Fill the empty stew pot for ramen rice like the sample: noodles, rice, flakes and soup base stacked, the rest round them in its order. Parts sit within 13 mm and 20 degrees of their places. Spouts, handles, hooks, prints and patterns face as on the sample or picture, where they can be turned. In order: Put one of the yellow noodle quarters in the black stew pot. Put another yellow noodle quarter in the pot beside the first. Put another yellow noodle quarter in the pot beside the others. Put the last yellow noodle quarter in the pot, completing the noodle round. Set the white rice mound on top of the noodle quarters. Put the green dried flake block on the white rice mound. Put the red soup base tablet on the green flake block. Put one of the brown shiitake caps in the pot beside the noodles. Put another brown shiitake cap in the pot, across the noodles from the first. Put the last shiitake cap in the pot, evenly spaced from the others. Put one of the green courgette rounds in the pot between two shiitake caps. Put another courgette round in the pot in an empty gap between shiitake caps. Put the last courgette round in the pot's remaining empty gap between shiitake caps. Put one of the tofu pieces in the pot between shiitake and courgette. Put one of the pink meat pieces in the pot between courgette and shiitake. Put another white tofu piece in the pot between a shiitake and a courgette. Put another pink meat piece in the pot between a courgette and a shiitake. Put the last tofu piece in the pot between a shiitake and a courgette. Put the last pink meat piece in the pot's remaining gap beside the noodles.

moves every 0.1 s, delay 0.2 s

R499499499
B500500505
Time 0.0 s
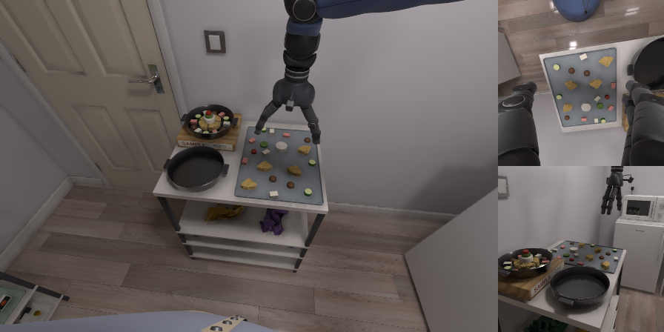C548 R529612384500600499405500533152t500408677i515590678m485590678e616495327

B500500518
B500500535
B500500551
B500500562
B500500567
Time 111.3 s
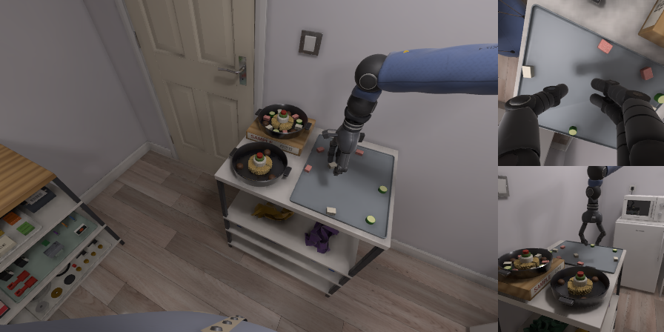C548 R585657389500600499514501599038t500467676i515527678m485528678e651527313

R538504491e520505480
R537504491e518504481
R537504491e517504481
R537504491e517503480
R537505491e516505481
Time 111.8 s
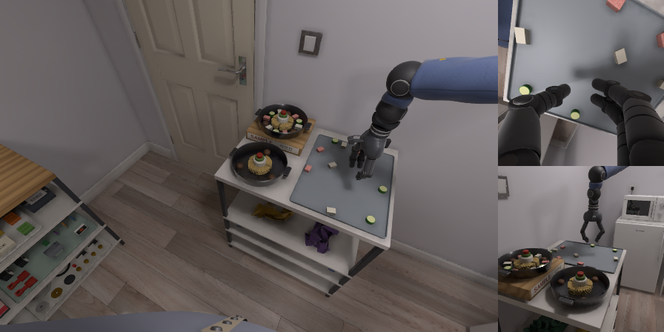C548 R606660385500600499514501599037t500470676i515529678m485529678e661528302

R535505492e515506482
R532505493e512506485
R528505493e510505487
R522504494e509504488
R517502495e506503492
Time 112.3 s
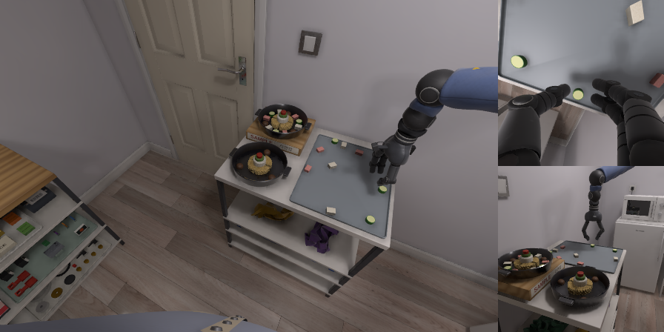C548 R625663381500600499514501599037t500470676i515529678m485529678e669530293

R513502496e504503495
R508501498
hold
hold
R499498499
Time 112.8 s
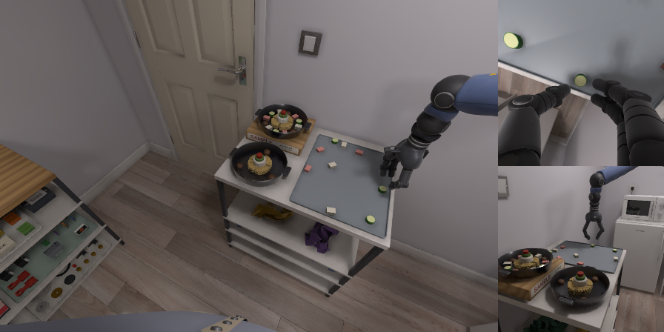C548 R632665379500600499514501599037t500470676i515529678m485529678e671531290

hold
hold
hold
R497499500
hold
hold
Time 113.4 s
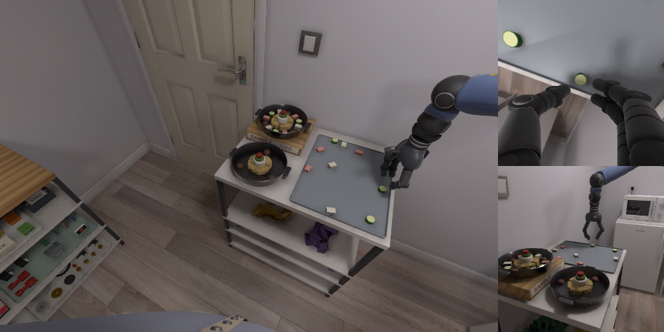C548 R632665379500600499514501599037t500470676i515529678m485529678e671531290

hold
R498509497501501500500
R497519496
R498523497
R498519499
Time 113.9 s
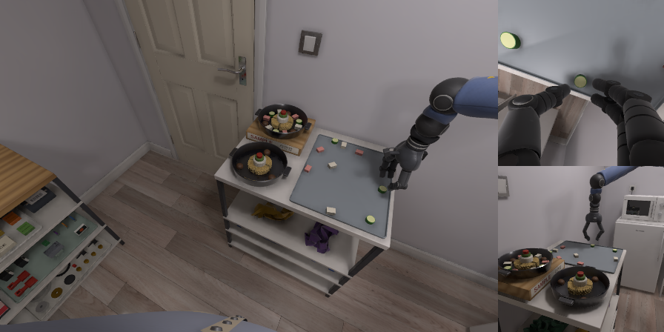C548 R632670378500600500515500599037t500470676i515529678m485529678e671533290

R498514499e497509506
R498510498
hold
R499500499
hold
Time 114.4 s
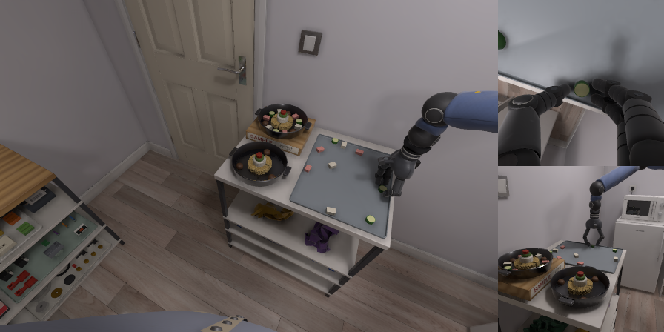C548 R632677378500600500515500599037t500470676i515529678m485529678e671537291

hold
Rt500503500i500497500m500496500
Rt500504500i500496500
Ri500496500m500496500
Rt500504500i500496500m500496500
Rt500504500i500496500m500496500
Ri500496500m500496500
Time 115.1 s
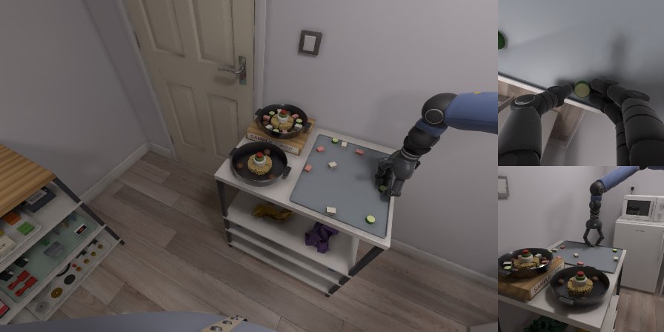C548 R632677378500600500515500599029t500473676i515525678m485525678e671537292

Rt500504500i500496500m500496500
Ri500496500m500496500
Rt500499500i500496500m500496500
Rt500501500i500499500m500499500
Rt500505499i500498499m500498499
Rt500506498
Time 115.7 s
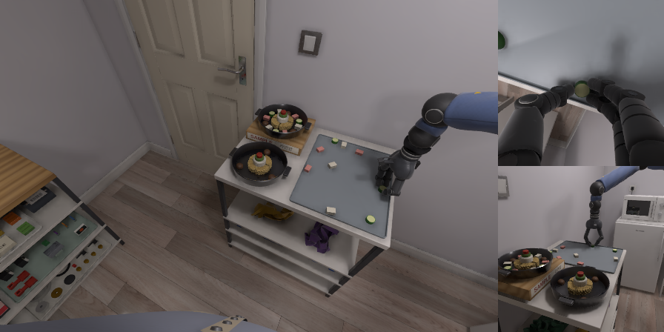C548 R632677378500600500515500599021t500476677i515520678m485520678e671537292

R499497499t500506498i500497499m500497499
R497490500i500496499m500496499
R492483502t500504499
R477480507500498500500
R462481512500497500500e484492521
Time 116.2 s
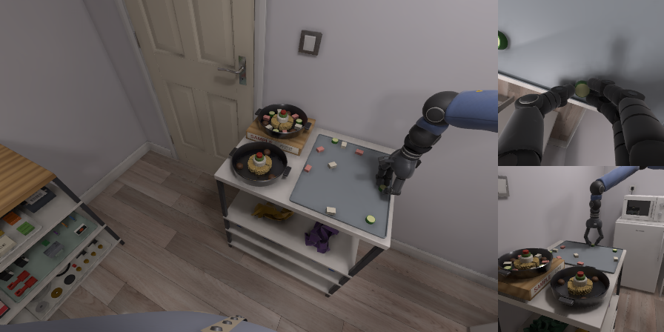C548 R630674378500600500515500599019t500478676i515520678m485520678e670535291

R449484516499496499500e476491531
R442486519499495499500e472494535
R439488520500494500500e470498536
R440489520500494501500e468497535
R440490519500494500500
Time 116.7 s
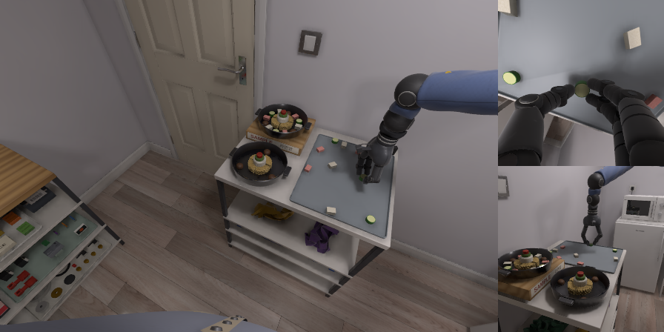C548 R605666387501600499507501600019t500478676i515520678m485520678e658531306

R439491519500494500500
R439492520500494500500e462502534
R439494520500494501500e460502533
R439495520501494501500e459502531
R440496519501494500500e455502531
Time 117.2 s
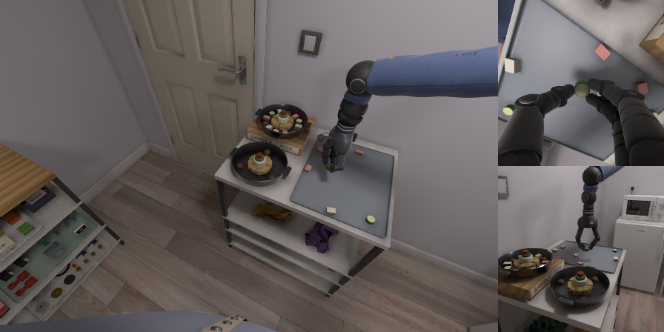C548 R573662398500600499496501600019t500478676i515520678m485520678e638530325

R439497519500494500500e453504530
R439498519500494500500e453508528
R445500518501494500500e456509524
R453502515501494500500e459506520
R464503511501495500500
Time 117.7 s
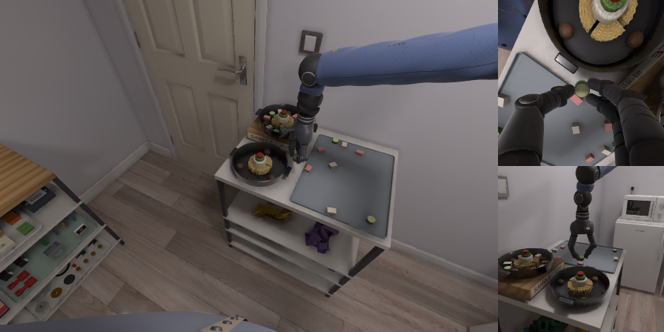C548 R543662408500600499485501599019t500478676i515520678m485520678e614532340

R475503507501496501500
R487502503
hold
R499499499500500500500
hold
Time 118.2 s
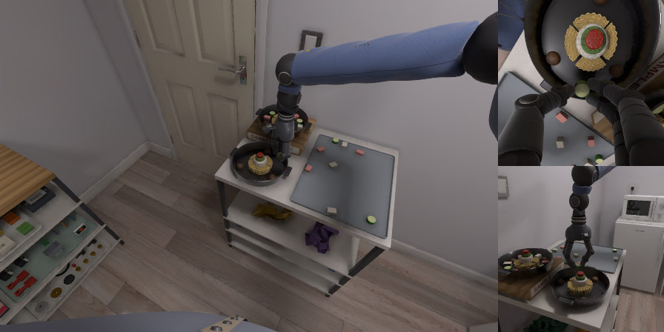C548 R532663412500600500479500598019t500478676i515520678m485520678e605533344

R498501500500500499500
R498510500501500493500
R498519500501501488500
R497521500501501489500
R497518500500500493500e476509508
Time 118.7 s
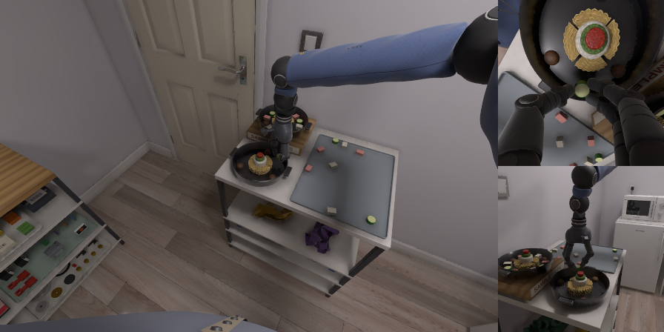C548 R532668412508600500480502598019t500478676i515520678m485520678e597535347

R500512499
R499508499
R499505499
R499503499
hold
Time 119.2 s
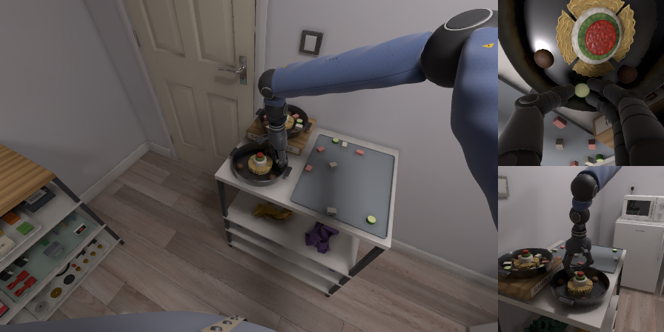C548 R532675412514599500480503598019t500478676i515520678m485520678e591538349

hold
hold
Rt500502499i500498499m500499499
Rt500501500i500499500m500499500
Rt500498500i500502500m500502500
Rt500497500i500503500m500503500
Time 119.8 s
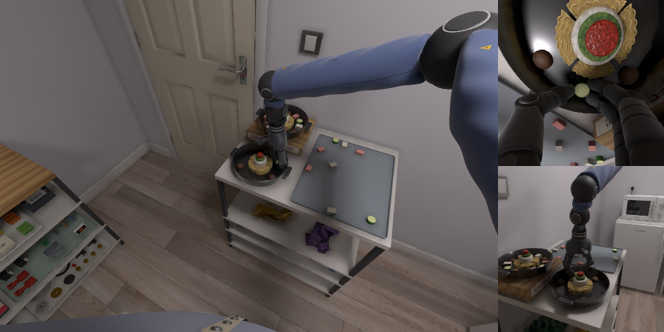C548 R532675412514599500480503598020t500478676i515520678m485520678e592538349

Ri500503500
Rt500499500
R499494499
R499486499
R499474499i500501500m500501500
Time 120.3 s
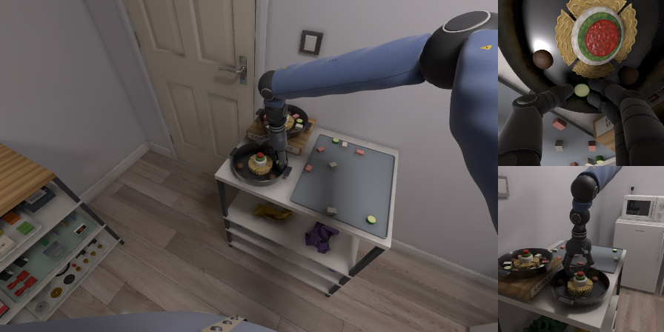C548 R532675412514599500480503598026t500475677i515523678m485523678e592538349

R500462498e504477496
R508456491e516472491
R522458479500499502500e534471484
R536468469499499503500
R543479463499498505500t500499500
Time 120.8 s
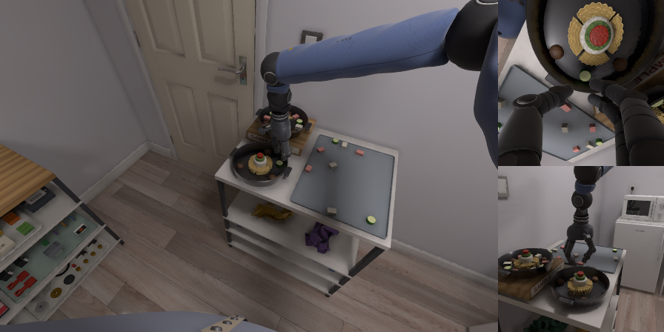C548 R537657408513599501479502598026t500475677i515524678m485524678e601525344

R546492460498497506500e565496468
R547499459498497506500e563500465
R546504459498497505500e562504462
R546507458499497505500e557507461
R545509459499498504500e553507460
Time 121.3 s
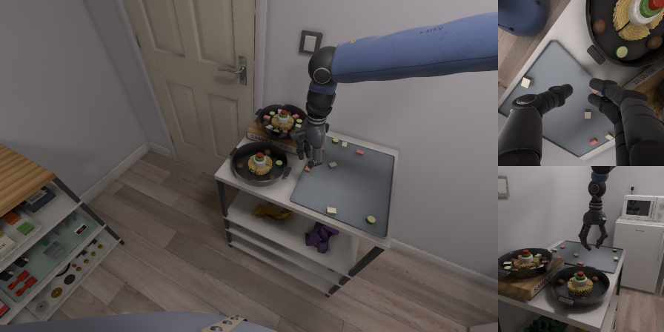C548 R560652388504600500474501597027t500474677i515524678m485524678e633521326

R545510459499498502500e547508461
R545511460499497500500e540507463
R545512460499497499500e539507461
R545512460499497499500e538508459
R544512460499497500500e536508457
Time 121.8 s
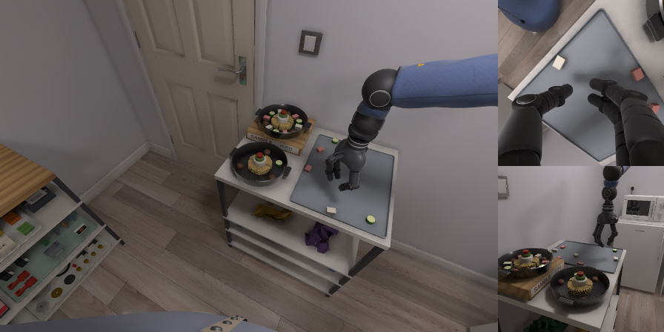C548 R584658367500600500469500595027t500474677i515524678m485524678e658523305

R542512463500497500500e533508457
R537510466500498500500e528508460
R530507472499498499500
R521503480499498499500
R512501488
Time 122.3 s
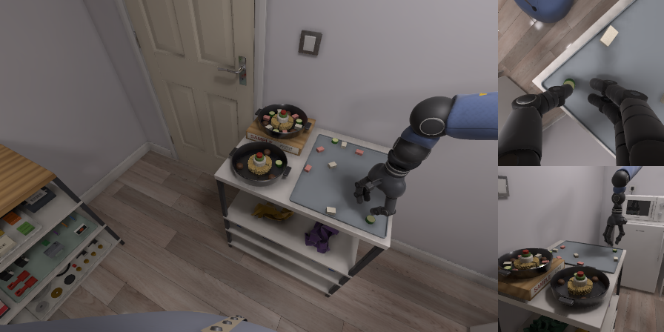C548 R605664348500600500465500594027t500474677i515524678m485524678e674527284

hold
hold
hold
hold
R498509499t500496500i500504500m500504500e504516499
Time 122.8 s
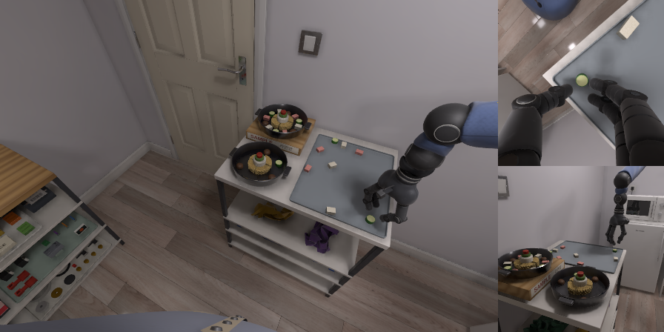C548 R608665345500600499464501593027t500474677i515524678m485524678e676527280

R498519498e506530499
R498523498t500497500
R498519499501499500500m500502500
R498514500
R499510499
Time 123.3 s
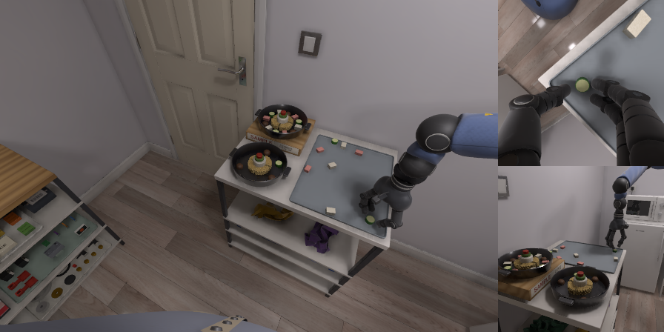C548 R607674345500600499463501593035t500470677i515528678m485528678e677537281

hold
R499500499
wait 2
Rt500505500i500495500m500495500
hold
Rt500505500i500495500m500495500
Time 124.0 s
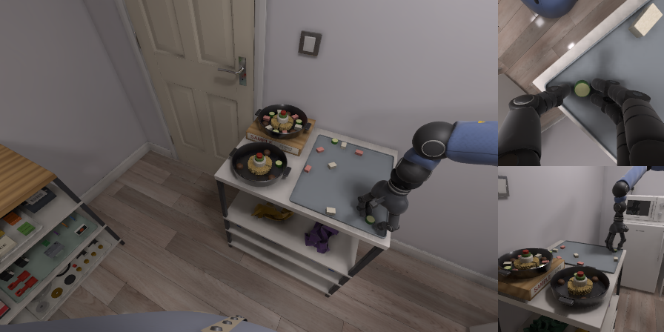C548 R608677345500600500463500593035t500470677i515528678m485528678e677539281

Rt500505500i500495500m500495500
Rt500505500i500495500m500495500
Rt500505500i500495500m500495500
Rt500499500i500500499m500495500
Rt500503498i500497498m500498499
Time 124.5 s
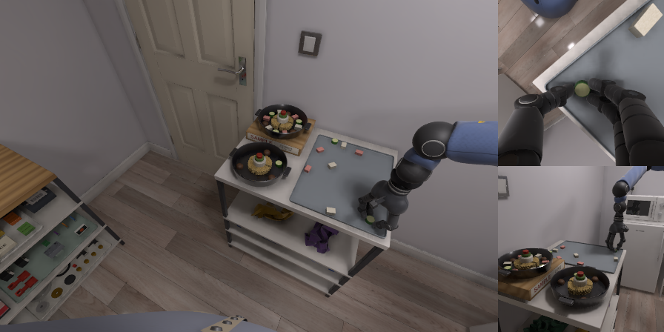C548 R608677345500600500463500593021t500478677i515521679m485520678e677539281

Rt500506497i500495498m500497498
Rt500505498i500497499m500500499
R497494500t500504499m500499499
R495487501
R486482505
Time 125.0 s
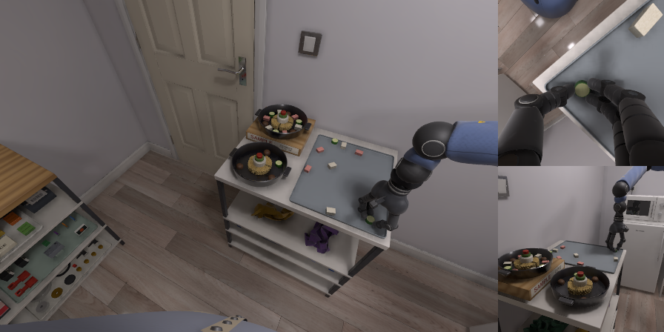C548 R607677345500600500463500593020t500478676i515521678m485520678e677539281

R472481512500498500500e486490521
R458483518500495500500e477490535
R449486522499493500500m500498500e471493543
R444487524499493500500t500504499e465493547
R442490524500492500500e464496545
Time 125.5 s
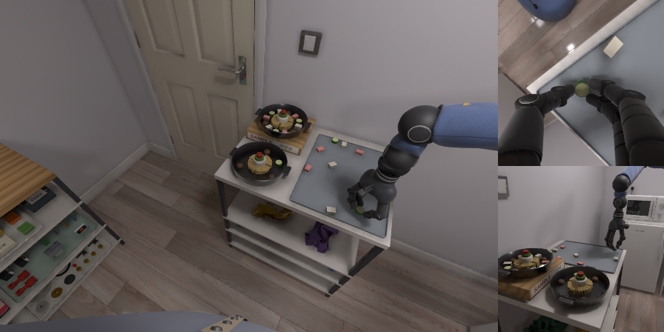C548 R592668352500600499457501590020t500478676i515521678m485520678e668534295

R442490524501492500500i500496499m500497499e462498543
R443491524501492500500e459497542
R443492524500492500500
R442493524500492501500
R442494525500492501500e456501535
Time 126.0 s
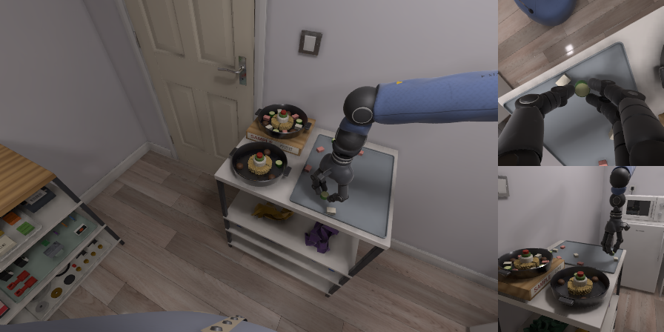C548 R562664365501600499445501583020t500478676i515521678m485520678e646530319

R443495525501492500500t500505498e452499534
R442494525501492500500e450500532
R442496524500492500500m500497499e452504529
R443497524500492501500e449504527
R443499524501492501500
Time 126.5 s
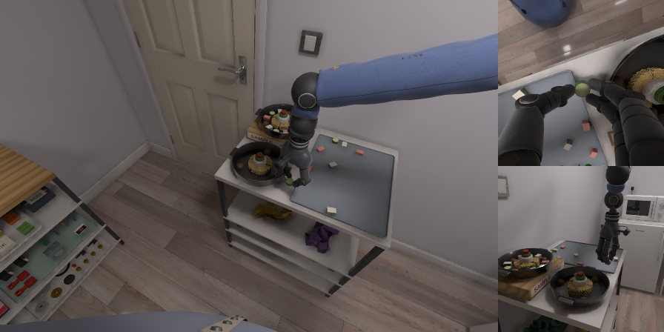C548 R532661379500600499433501574019t500478676i515521678m485520678e620530337

R446500523501492500500
R452502520501492500500
R461503516501493500500e462504513
R471503511501494501500
R482502506501496501500
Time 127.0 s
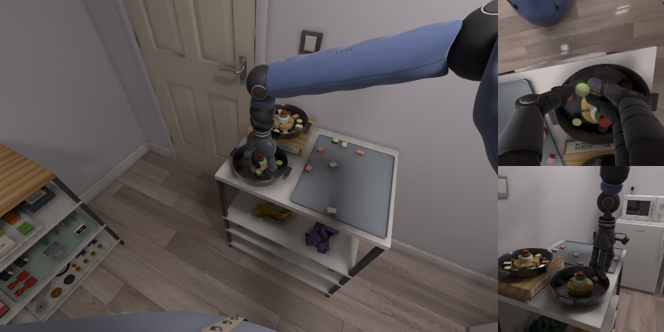C548 R506663390500600499423501564019t500478676i515521678m485520678e595533347

R493501502
hold
hold
hold
hold
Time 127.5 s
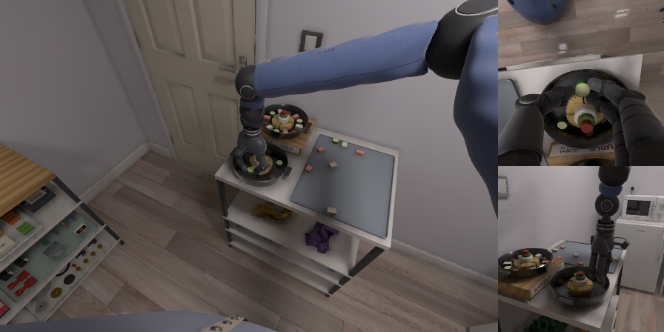C548 R502663392500600499421500561019t500478676i515521678m485520678e591533349

hold
R499499500500500499500
hold
hold
hold
R500511499
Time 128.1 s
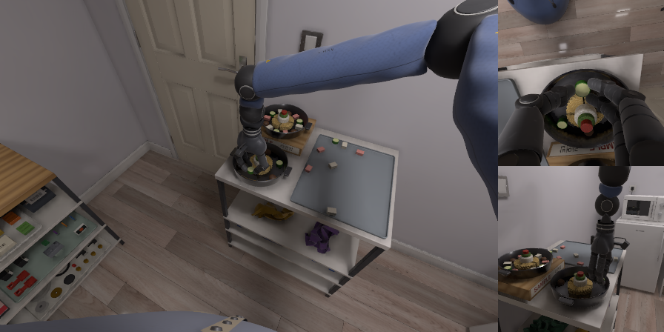C548 R502663392500600499421501561019t500478676i515521678m485520678e590533349

R500522500
R500524500
R499518500
R499513499e499508501
R499509500
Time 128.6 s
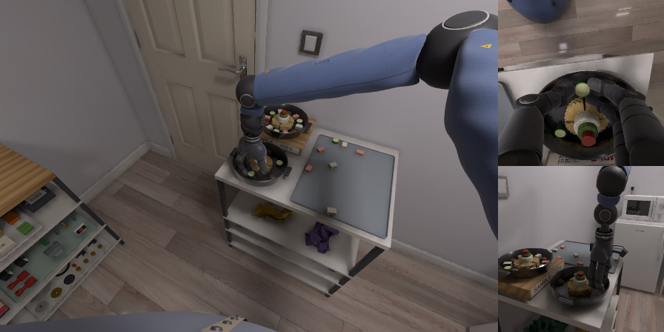C548 R502673392500600499421501561019t500478676i515521678m485520678e590540350

R500505500
R499503500
hold
hold
R499499499
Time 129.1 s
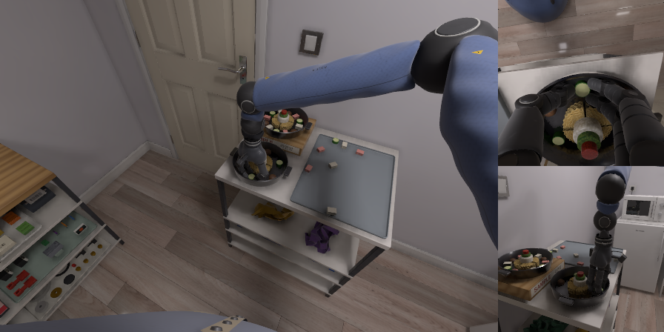C548 R503676393500600499421501561019t500478676i515521678m485520678e589541350

hold
Rt500503499i500497499
Rt500501500i500499500m500499500
Rt500499500i500501500m500501500
Rt500498500i500502500m500502500
Rt500497500i500503500m500503500
hold
Rt500499500m500502500
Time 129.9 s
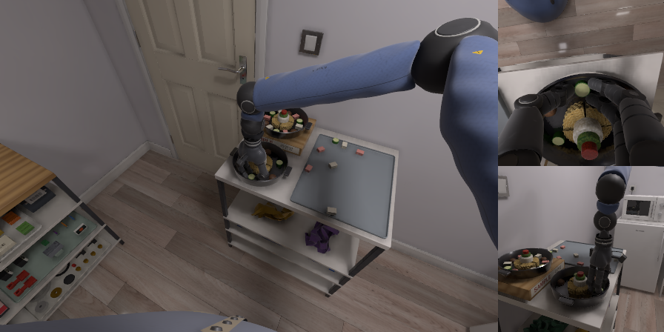C548 R503676393500600499421501561025t500475676i515523678m485522678e589541350

Ri500501500m500502500
R499497499t500499500
R499490499
R500481500
R505470502500498500500
R513462505500496500500e511473494
R528461511500494500500
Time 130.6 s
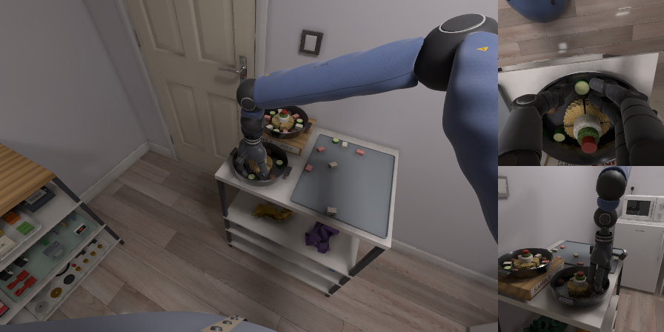C548 R503670393500600500421500561028t500474677i515524678m485524678e591536349

R540465516500492500500
R550476520499491500500
R553485522499490500500e528486487
R555493524500490500500e523490489
R554497525500491499500
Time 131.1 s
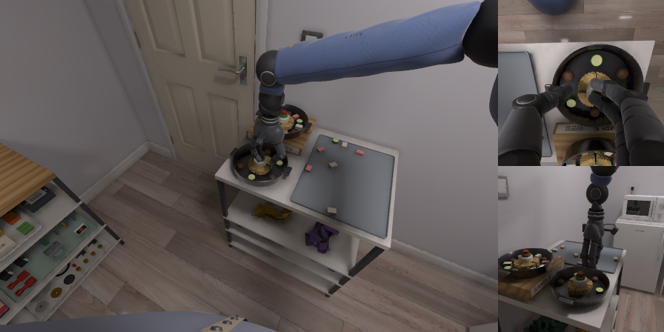C548 R522654401500600499413500550028t500474677i515524678m485524678e605524343

R554500525500491499500
R553502526500491499500
R553505526501491499500e512502495
R552507527501491500500e508503497
R552507528501491500500
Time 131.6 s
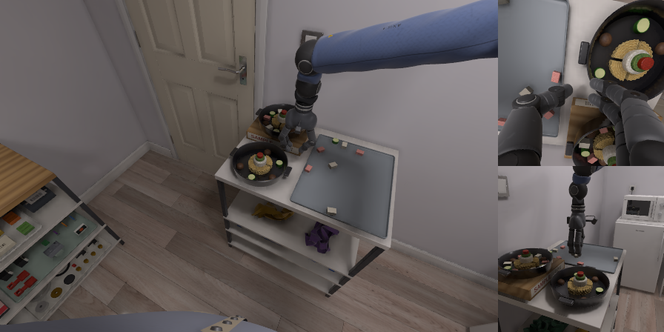C548 R551655414500600499406500534028t500474677i515524678m485524678e614522338

R551509529501491499500
R550509531501491499500
R548509533500491499500e495524507
R547510534501491499500e493530509
R545511534501491499500e487536512
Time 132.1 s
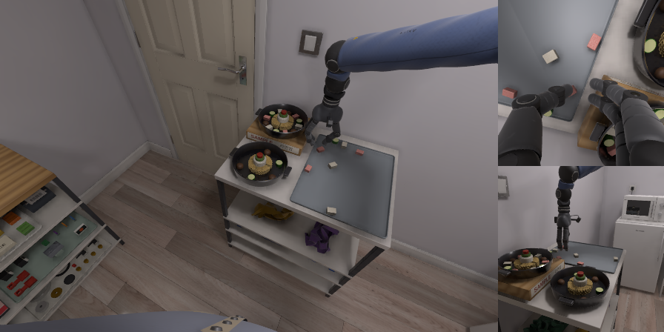C548 R579660430499600499402500517028t500474677i515524678m485524678e616527338

R540509533501491499500e482536513
R533507529501491499500e476536514
R523505523501493499500
R514503516501495499500
R506500508
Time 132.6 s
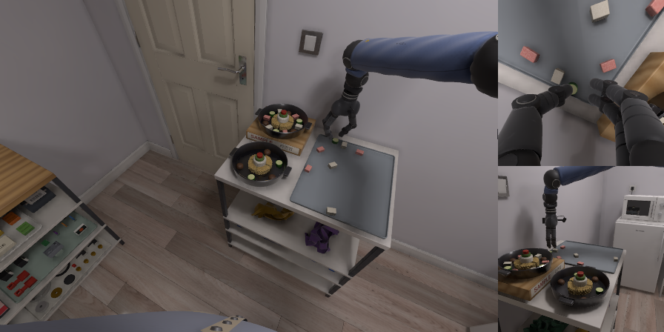C548 R601665447499600499400499501028t500474677i515524678m485524678e608542343

hold
hold
hold
hold
hold
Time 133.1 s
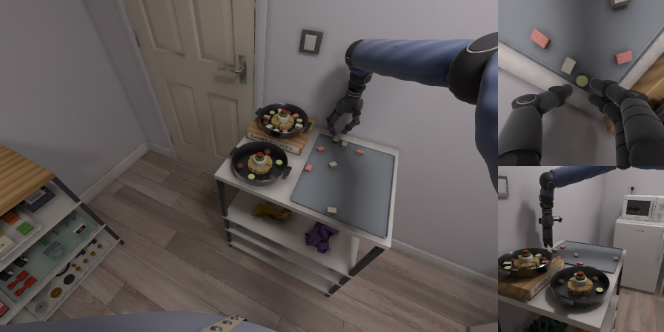C548 R604665451500600500400500497028t500474677i515524678m485524678e605544345

hold
R498498498
hold
hold
hold
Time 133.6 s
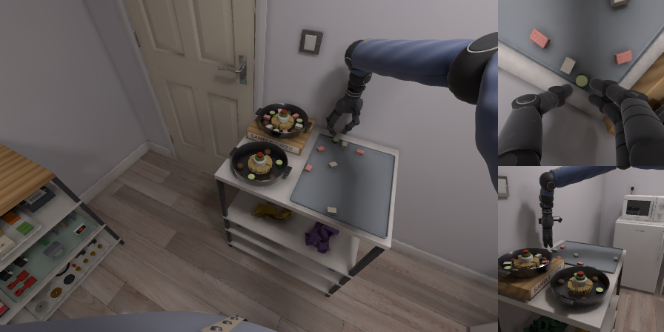C548 R604665451500600500400500498028t500474677i515524678m485524678e606543344

R498509497t500498500i500503500m500503500
R498518496
R499521496t500498500
R499516498e489525504
R498513498500499500500e489522504
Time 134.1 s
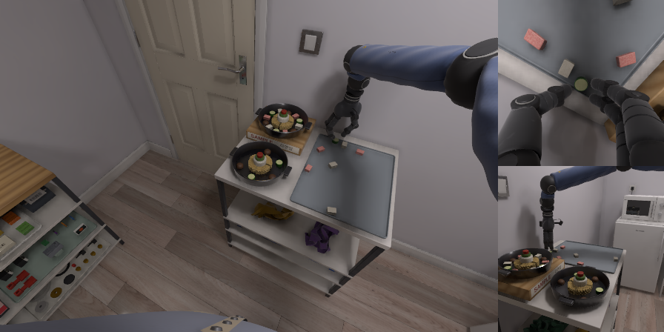C548 R604672450500600499400500498032t500472677i515527678m485527678e606548345

R499510498e489516504
R499506498e491513503
hold
hold
hold
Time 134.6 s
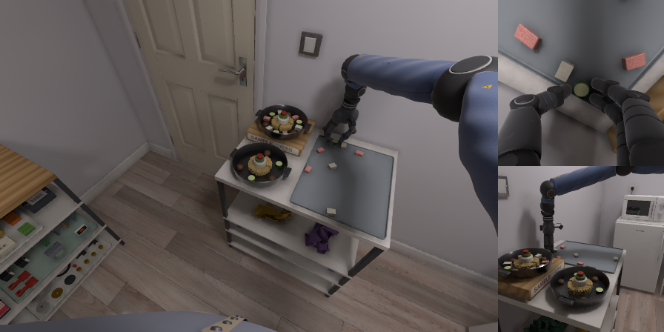C548 R604678450501600500400501497032t500472676i515527678m485527678e604554345

Rt500504501i500495500m500495500
hold
Ri500495500m500495500
Rt500505500i500495500m500495500
Rt500506500i500495500m500495500
Ri500495500m500495500
Rt500506500i500495500m500495500
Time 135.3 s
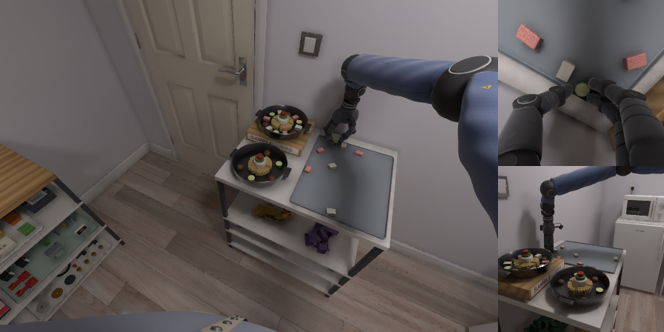C548 R605678450501600500400501497023t500475677i515521678m485521678e604554346

Rt500501500i500495500m500495500
Rt500502499i500499500m500499500
Rt500505498i500498499m500498499
Rt500507497i500497498m500498498
Rt500507498
R497497496
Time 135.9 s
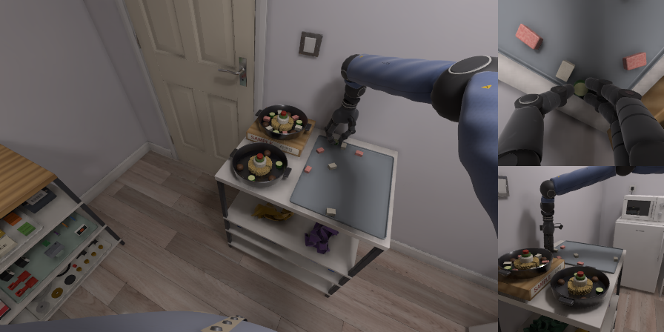C548 R604678450501600500400501497016t500478676i515516678m485516678e604554346

R496488493m500497499
R489480486500499500500
R477474477500497500500
R463472472500493500500t500501500i500499500m500499500
R451474473499490501500t500502501i500498501m500498501
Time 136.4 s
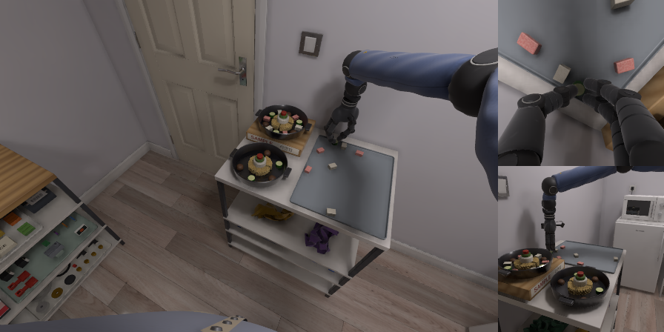C548 R599672444501600500400501495008t500483675i515514677m485514677e613546341

R442479477499488501500e493482502
R437484482499487500500t500502501i500497501m500498501e484486506
R435488485499487500500t500503501i500496501m500496501e477489509
R447492489499490501500t500504500i500495500
R472496495499495501500t500504500m500495500
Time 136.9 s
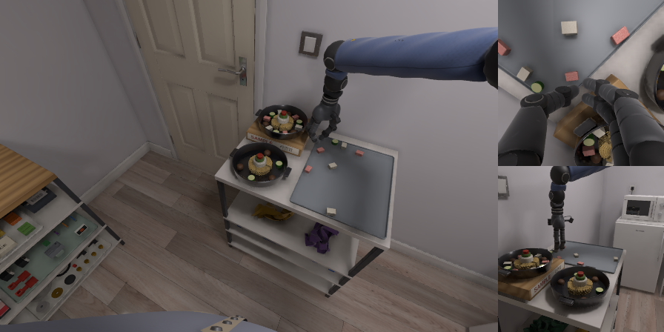C548 R570661434501600500404501474002t500486676i515511678m485511678e612534341

Rt500501500i500498499m500499499
Rt500503499i500497499m500497499
Rt500504498i500496498m500496498
R498498499i500496499
R501498500t500502499i500498499m500498499
